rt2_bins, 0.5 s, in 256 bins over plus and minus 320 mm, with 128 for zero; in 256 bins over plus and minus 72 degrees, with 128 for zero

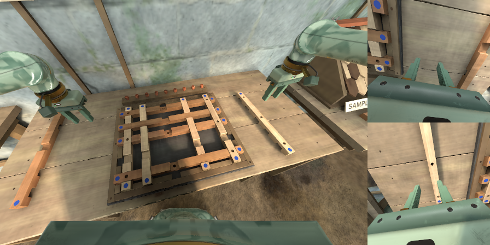R 572 -365 103, 0 0 -100, -31 95 0, 43. L 474 396 71, 0 -1 -100, -17 99 -1, 43. Base. Head 0 54. Camera 181 0 454, 59 0 -81, 0 -100 0

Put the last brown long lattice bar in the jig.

0 128 128 128 128 128 128 156 128 171 127 128 128 128 154 128 128 128 128 128
